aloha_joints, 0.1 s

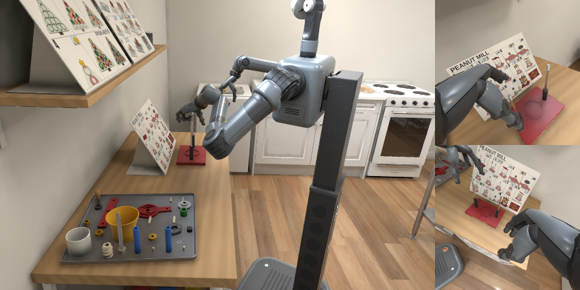R joints 24 72 -20 116 88 -73 13, 514 -255 272, -32 13 -94, 83 51 -21, 40, tips 17 18 124, 26 75 125, 6 75 124, -15 75 121. L joints 27 41 -48 122 12 -76 86, 555 56 234, 15 -34 -93, -97 -23 -7, 96, tips 17 13 122, 29 -103 125, 6 -107 125, -13 -40 67. Torso joints 839. Base. Camera -257 1271 739, 44 -81 -40, -87 -49 3
[0.478, 0.717, -0.832, 2.136, 0.207, -1.327, 1.509, 1.00, 0.017, 0.013, 0.122, 0.029, -0.103, 0.125, 0.006, -0.107, 0.125, -0.013, -0.040, 0.067, 0.417, 1.264, -0.346, 2.023, 1.544, -1.273, 0.226, 0.42, 0.017, 0.018, 0.124, 0.026, 0.075, 0.125, 0.006, 0.075, 0.124, -0.015, 0.075, 0.121, 0.839, 0.000, 0.000, 0.000]

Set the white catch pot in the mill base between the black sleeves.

[0.461, 0.733, -0.820, 2.145, 0.207, -1.321, 1.508, 1.00, 0.017, 0.005, 0.123, 0.029, -0.101, 0.125, 0.006, -0.104, 0.125, -0.013, -0.040, 0.067, 0.417, 1.264, -0.346, 2.024, 1.543, -1.273, 0.228, 0.42, 0.017, 0.018, 0.124, 0.026, 0.075, 0.125, 0.006, 0.074, 0.124, -0.015, 0.076, 0.121, 0.839, 0.000, 0.000, 0.000]
